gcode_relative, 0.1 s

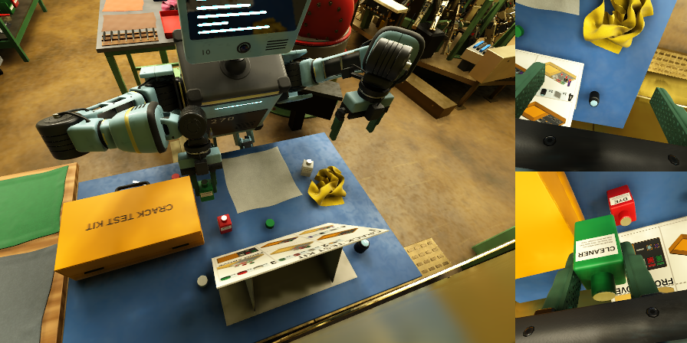R 442 -180 181, 38 -2 -92, 5 100 0, 40. L 470 240 339, 0 0 -100, 0 100 0, 110. Base. Camera 864 -199 812, -56 24 -80, 32 95 6

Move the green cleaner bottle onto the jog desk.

T1 G91 G1 X-8.7 Y10.9 Z-13.5 A-0.1 B-0.1 C0.8 S33.8
